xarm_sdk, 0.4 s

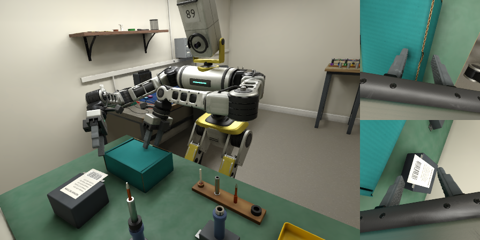R 609 -62 138, 45 65 -62, 34 51 79, 65. L 426 -15 80, 37 -17 -91, -93 -2 -37, 46. Base. Camera 853 534 467, -68 -62 -39, -65 76 -6
right.set_servo_cartesian([609.4, -61.6, 138.2, 128.0, 0.3, 145.6])
right.set_gripper_position(499)
left.set_servo_cartesian([426.1, -14.8, 80.4, -157.8, -9.3, -92.6])
left.set_gripper_position(356)
base.move(0.0, 0.0, 0.0)

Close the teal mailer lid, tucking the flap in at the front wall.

right.set_servo_cartesian([612.0, -57.4, 134.7, 128.0, 0.3, 138.8])
left.set_servo_cartesian([428.1, -7.4, 91.0, -159.6, -9.5, -92.6])
left.set_gripper_position(352)
